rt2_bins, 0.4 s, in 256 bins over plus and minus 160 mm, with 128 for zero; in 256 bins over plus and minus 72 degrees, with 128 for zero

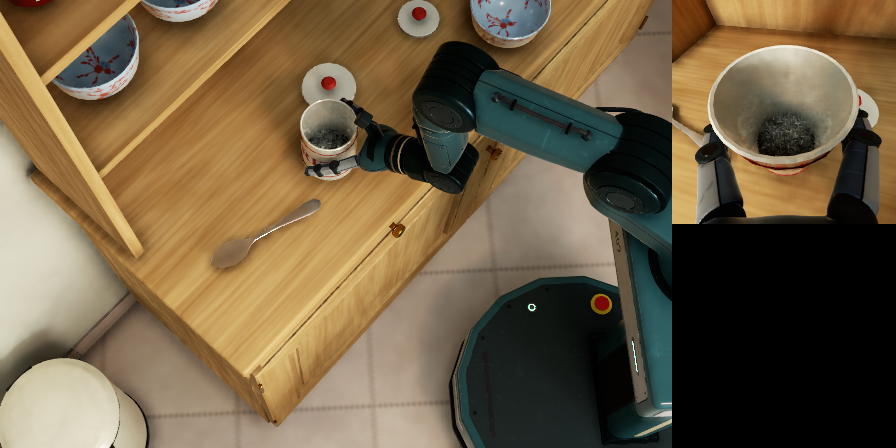R 525 -305 965, 76 -44 -47, -50 -87 0, 106, tips 0 -64 122, 10 63 123, -10 62 123. Camera 548 343 2408, -2 -33 -94, -100 5 0

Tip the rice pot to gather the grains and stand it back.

0 128 128 128 128 128 128 52 128 140 128 128 116 128 128 116 129
